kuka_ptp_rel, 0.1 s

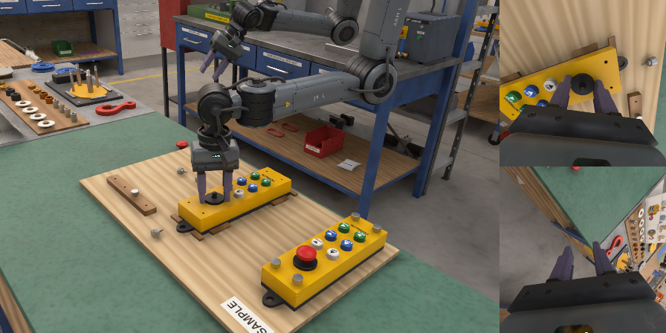R joints 1 15 -21 109 -27 -69 121, 489 -117 184, 52 15 -84, 77 35 53, 38. L joints -1 -1 32 92 -18 -91 -86, 374 429 70, -1 0 -100, 95 31 -1, 43. Torso joints 651. Base. Camera 239 1216 565, 7 -88 -47, -99 -10 5

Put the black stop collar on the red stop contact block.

L: PTP_REL {A1 0.32, A2 -0.45, A3 0.84, A4 0.01, A5 -0.25, A6 -0.06, A7 -0.57}
L: GRIP(57.8)
